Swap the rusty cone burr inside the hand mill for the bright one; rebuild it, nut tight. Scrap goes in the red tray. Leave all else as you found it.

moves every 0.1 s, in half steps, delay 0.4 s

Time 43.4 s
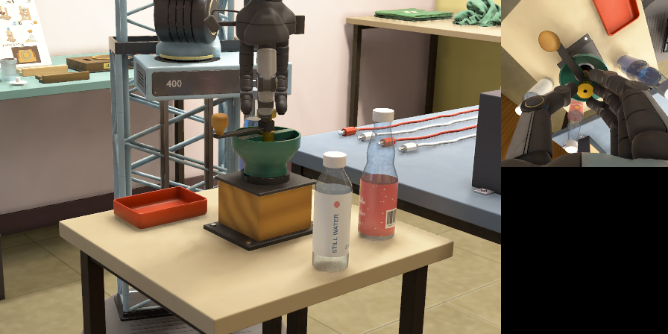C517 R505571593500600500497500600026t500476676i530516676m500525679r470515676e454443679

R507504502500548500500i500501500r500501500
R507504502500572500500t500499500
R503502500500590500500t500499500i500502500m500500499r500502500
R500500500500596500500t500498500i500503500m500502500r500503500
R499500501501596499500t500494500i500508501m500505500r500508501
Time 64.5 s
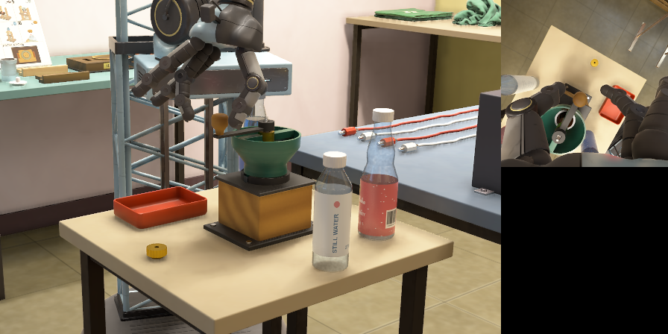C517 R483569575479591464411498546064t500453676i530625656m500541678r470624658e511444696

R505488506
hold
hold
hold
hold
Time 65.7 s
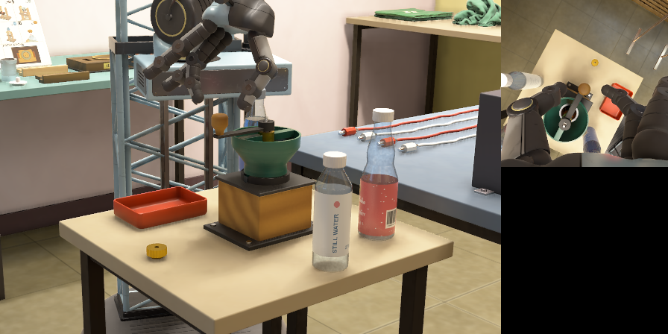C517 R487563578477589461411497546063t500455676i530625657m500542678r470622659e514442704

R500532503t500512500m500488500
R499524501t500512500m500488500
R499512501t500512500m500488500
Rt500511500m500495500
Rt500505500m500499500
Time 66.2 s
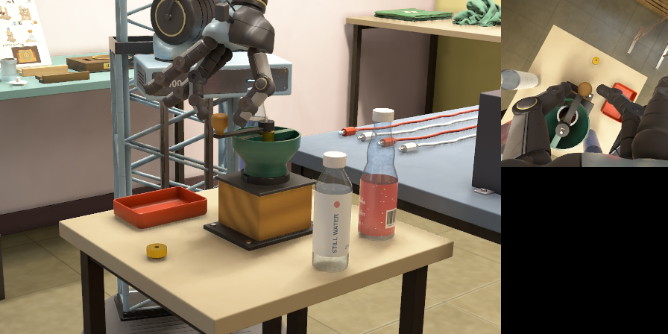C517 R487571579477589461411497546043t500465676i530625657m500531678r470621660e516445701

Rt500509496i500498502m500482493r500502498
Rt500519491i500495505m500464483r500499501
Rt500528485i500491508m500453472r500495504
Ri500491507m500455474r500493505
Rt500529486i500492506m500455474r500492506
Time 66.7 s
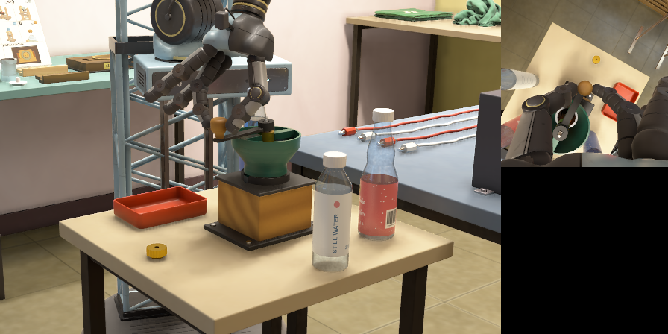C517 R487573579477589461411497546024t500476676i530625657m500523679r470620661e517446699

Ri500492506r500492505
Ri500492505r500492505
Ri500492505
Ri500494504r500493504
Ri500493504r500493504
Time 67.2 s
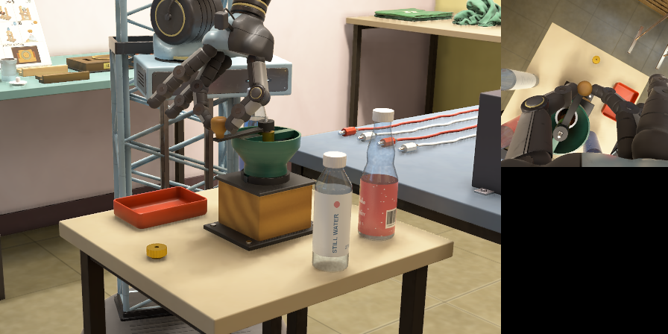C517 R487573579477589461411497546020t500477675i530614666m500520678r470612667e517446699

R501498501
R501494501i500497501m500454474r500496502
R501482501i500497501r500497501
R501472501i500497501
R500464503i500495502r500497501
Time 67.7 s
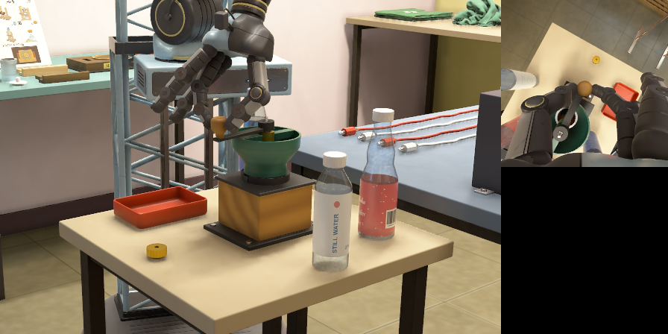C517 R487573579477589461411497546020t500477675i530603673m500520678r470601674e517446699

R500464497
R502474476
R506492451500498500500
R508512424500494500500
R508528407500492500500
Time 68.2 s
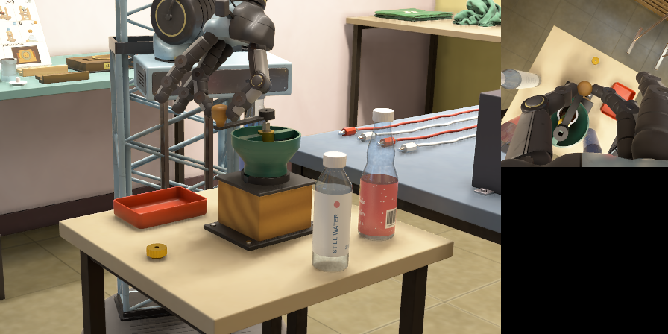C517 R487567579477589461411497546020t500477675i530597675m500520678r470597675e516444702

R507540397500492500500
R510550397499490499500
R511556401499490499500
R510560405499490499500
R511570410499490499500
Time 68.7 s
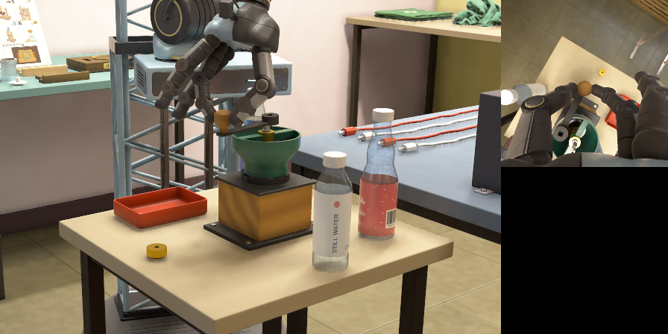C517 R489569562478589461409496542020t500477675i530596676m500520678r470596676e516449692

R508578415497490497500
R506584425497490497500
R506590434499490499500
R506596448499490499500
R505596462497492500500
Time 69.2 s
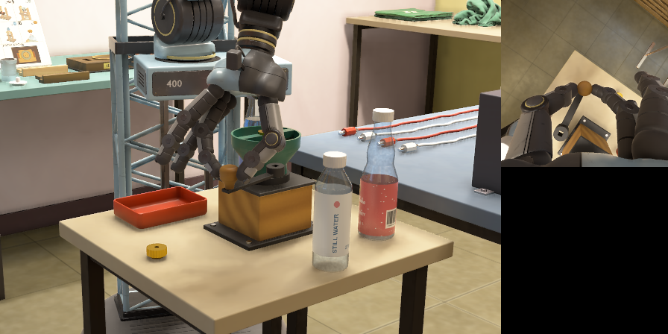C517 R492585537481590460406496535020t500477675i530596676m500520678r470596676e516466668

R502584479496494498500
R502570490497496497500
R500546497499498499500
R500528500e492512488
R501514501
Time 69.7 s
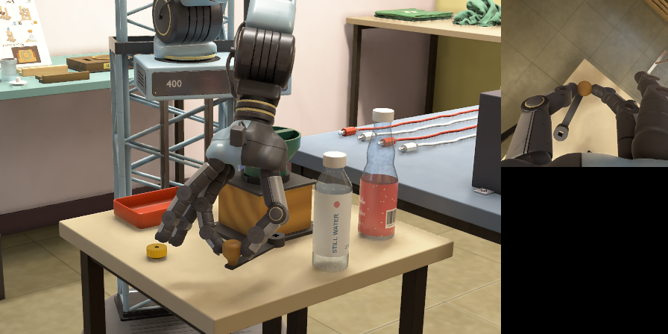C517 R494608523484589458404496527020t500477675i530596676m500520678r470596676e513485651

R497508500
hold
R501506501
hold
hold
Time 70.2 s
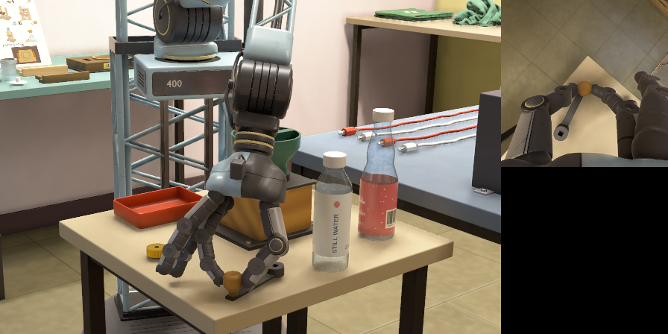C517 R493618522486589457403497526020t500477675i530596676m500520678r470596676e512491646

R501504501t500515495m500475490
R501502501t500499500m500499500
Rm500500501
Rm500501500
Rt500500499
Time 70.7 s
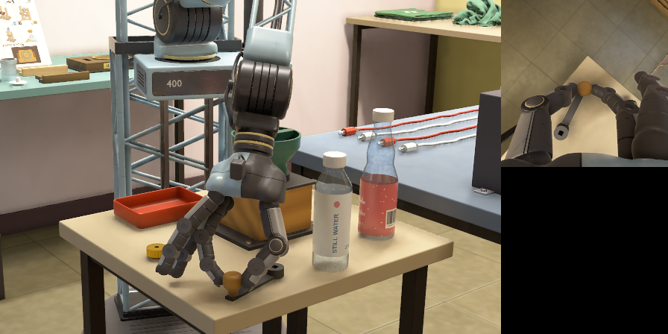C517 R494618522485589457403497526020t500477675i530596676m500520678r470596676e512491646

Rm500500499
Rt500495500i500502499m500504499r500502499
Rt500491500i500515492m500508499r500515492
Rt500490501i500520489m500509500r500517490
Rt500495500i500519488m500505500r500516490
Rt500499500i500514490m500501500r500516489
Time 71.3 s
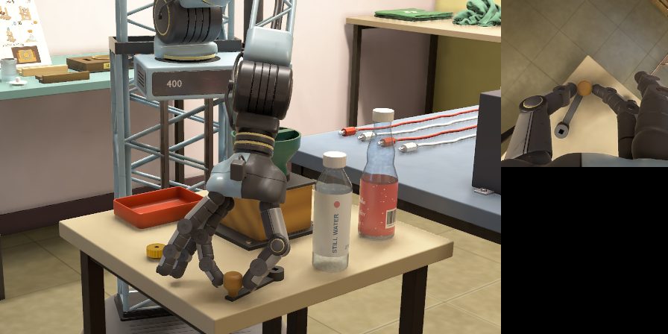C517 R494618522486589457403497526025t500475675i530596676m500523678r470596676e512491646

Rt500501500i500506495r500512491
R500498500t500498500i500510492m500503500r500509493
R500488500t500494500i500505495m500506500r500504496
R500476500t500490500i500504496m500510500
R499466501500498500500t500488500i500502498m500511500
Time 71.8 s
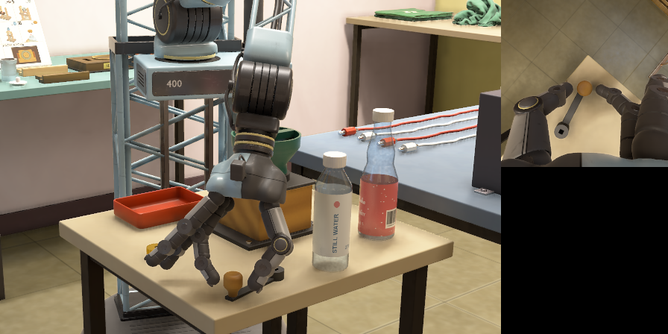C517 R494618522486589457403497526041t500467675i530617664m500531678r470618663e511491646

R499462501t500487500i500503497m500512500r500501499
R500454503500496500500t500487500m500512500
R503446509500494500500t500487500i500505496m500512500
R502440514500492500500t500487500i500503497m500512500
R502440520501490499500t500487500i500505496m500512500
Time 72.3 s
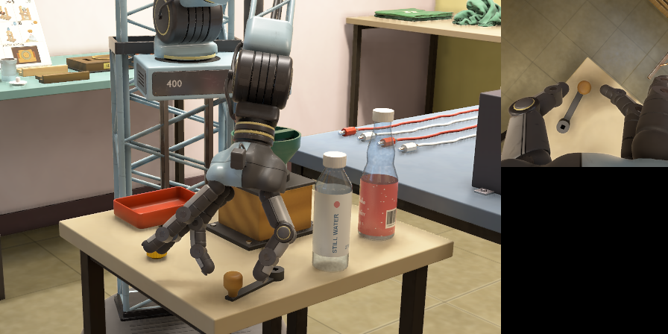C517 R494613522486589457403497525060t500458675i530621660m500541678r470624657e511489648

R504440524501490499500t500487500i500502498m500512500
R503440530500488500500t500488500m500512500
R506442538500488500500t500488500m500512500
R507448545500488500500t500488500m500512500
R509454550501488499500t500487500m500512500
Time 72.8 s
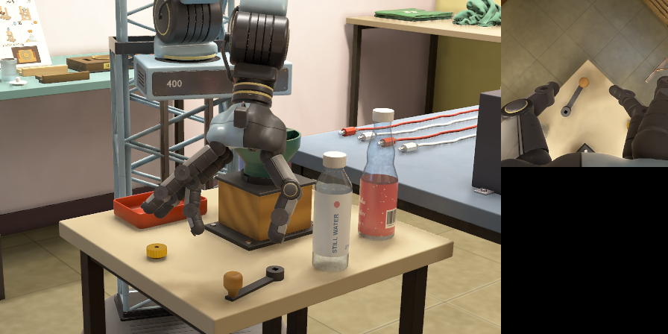C517 R494599526489589456402497519096t500440676i530624658m500559678r470624657e508478653

R510456551501488499500t500487500m500511500
R507460554500488500500t500486500m500511500
R510464557500488500500t500490501m500510500
R511468561500488500500t500495501m500507500
R510472563499488499500t500496500
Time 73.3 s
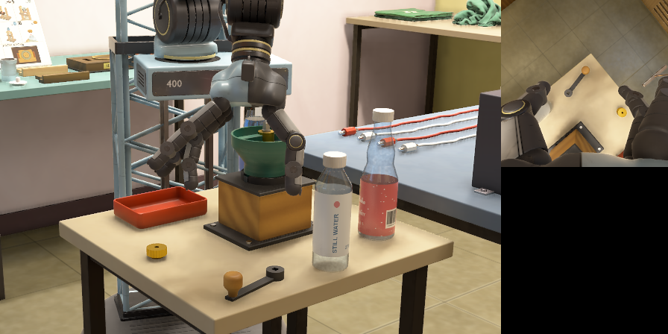C517 R496585537495589455400498508131t500423676i530625657m500577678r470624657e503463664

R510476563499488499500
R510478563500488500500
R511480564501488499500
R511482567501488499500
R509486568500488500500
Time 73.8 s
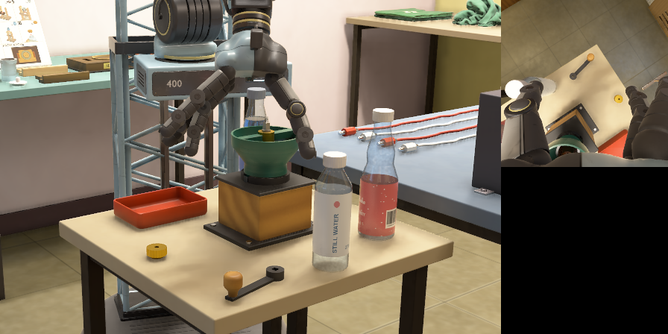C517 R499577552500588453400498497152t500410676i530625657m500589678r470624657e497450677

R511490567500488500500
R511492564500488500500
R510494563499488499500
R511496561499488499500
R508498558500490500500
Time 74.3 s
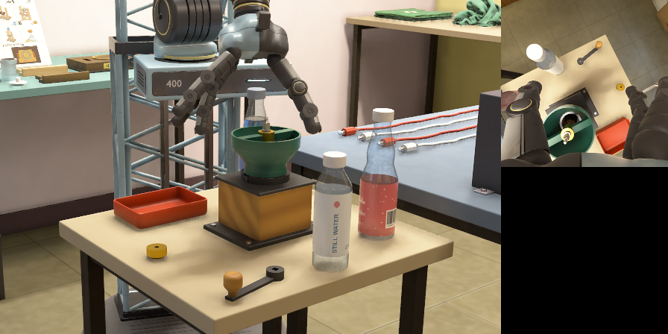C517 R502572569505588453401498486152t500408676i530625657m500589678r470624657e490440690

R507500551500492500500
R509504544500494500500
R506506536500496500500
R504506527500496500500
R502508520
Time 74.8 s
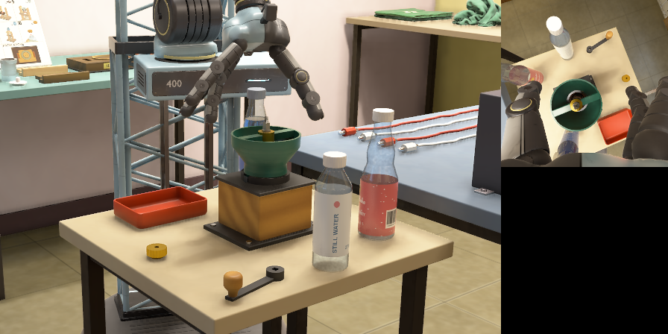C517 R504571585510587452403498476152t500408676i530625657m500589678r470624657e484433701

R501508516
R503506511
hold
hold
hold
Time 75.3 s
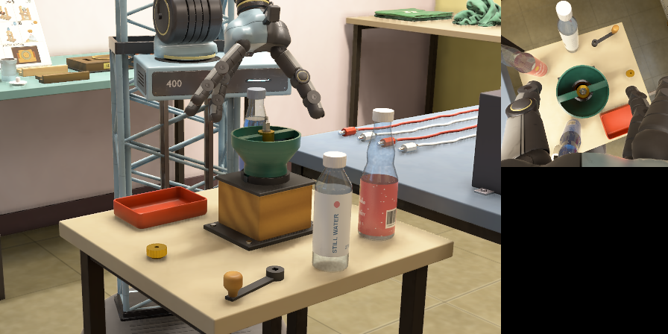C517 R506573593512587452404498473152t500408676i530625657m500589678r470624657e482431706

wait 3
R500512500t500503500m500497500
R500528500t500507500m500493500
R499538499t500510500m500490500
R499540499t500511500m500490500
R499532501t500510500m500490500
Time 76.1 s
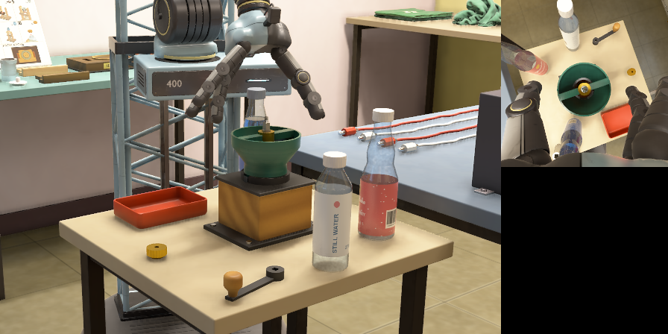C517 R506573594512587452404498473152t500409676i530625657m500589678r470624657e482431706

R499522501t500508499m500490499
R500510500t500506499m500490499
R500504500t500506499m500496499
Rt500506500m500501500
Rt500498501i500499501m500493501r500500501
